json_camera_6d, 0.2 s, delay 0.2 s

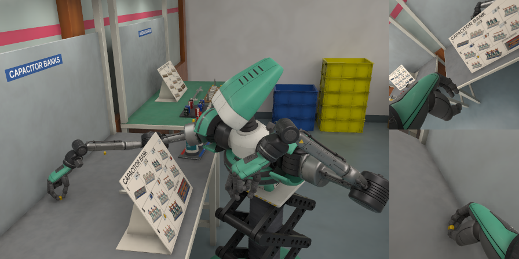R -566 281 1464, 2 94 34, -91 16 -39, 6, tips 15 37 124, 23 60 125, 6 58 125, -10 40 58, -22 41 53. L 138 182 976, 2 94 35, 100 -2 -1, 21, tips 15 -29 124, 24 -65 125, 6 -64 125, -10 -40 66, -21 -39 60. Base. Camera 784, -3 -93 -36
{"right": {"position": [-0.566, 0.281, 1.464], "rotation": [0.418, 0.304, -0.856, -0.908, 0.162, -0.386], "gripper": 0.006, "thumb": [0.015, 0.037, 0.124], "index": [0.023, 0.060, 0.125], "middle": [0.006, 0.058, 0.125], "ring": [-0.010, 0.040, 0.058], "little": [-0.022, 0.041, 0.053]}, "left": {"position": [0.138, 0.182, 0.976], "rotation": [-0.001, -0.348, 0.938, 1.000, -0.019, -0.006], "gripper": 0.021, "thumb": [0.015, -0.029, 0.124], "index": [0.024, -0.065, 0.125], "middle": [0.006, -0.064, 0.125], "ring": [-0.010, -0.040, 0.066], "little": [-0.021, -0.039, 0.060]}, "base": [0.000, 0.000, 0.000]}

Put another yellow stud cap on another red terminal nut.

{"right": {"position": [-0.550, 0.223, 1.436], "rotation": [0.473, 0.298, -0.829, -0.881, 0.177, -0.438], "gripper": 0.000, "thumb": [0.015, 0.046, 0.121], "index": [0.023, 0.055, 0.124], "middle": [0.006, 0.054, 0.123], "ring": [-0.010, 0.042, 0.056], "little": [-0.022, 0.042, 0.051]}, "left": {"position": [0.205, 0.165, 0.982], "rotation": [-0.203, -0.338, 0.919, 0.979, -0.095, 0.181], "gripper": 0.021, "thumb": [0.016, -0.028, 0.124], "index": [0.024, -0.066, 0.125], "middle": [0.006, -0.064, 0.125], "ring": [-0.010, -0.040, 0.066], "little": [-0.021, -0.039, 0.060]}, "base": [0.000, 0.000, 0.000]}
